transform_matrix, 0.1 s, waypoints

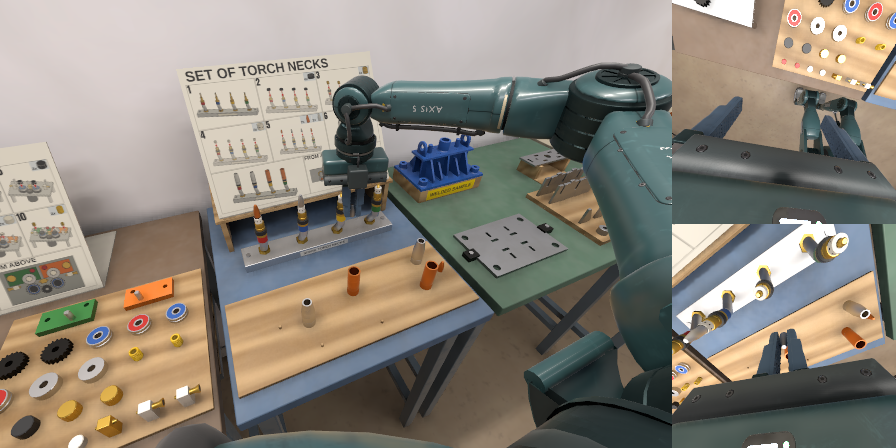R 517 -252 952, -1 0 -100, -30 -95 0, 11. L 314 364 1067, 0 0 -100, 0 -100 0, 110. Base. Head -24 41. Camera 106 -34 1314, 69 -31 -65, -41 -91 0
right matrix: 0.954 -0.299 -0.005 0.517 -0.299 -0.954 0.004 -0.252 -0.006 -0.002 -1.000 0.952; gripper: 0.011
left matrix: 1.000 0.000 0.000 0.314 0.000 -1.000 0.001 0.364 0.000 -0.001 -1.000 1.067; gripper: 0.110
base: 0.000 0.000 0.000
head: -0.419 0.714

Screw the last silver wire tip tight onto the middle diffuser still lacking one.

right matrix: 0.972 0.235 0.006 0.564 0.235 -0.972 -0.001 -0.256 0.005 0.003 -1.000 0.970; gripper: 0.000
left matrix: 1.000 0.000 -0.001 0.314 0.000 -1.000 0.000 0.364 -0.001 0.000 -1.000 1.067
base: 0.000 -0.001 0.000
head: -0.412 0.714
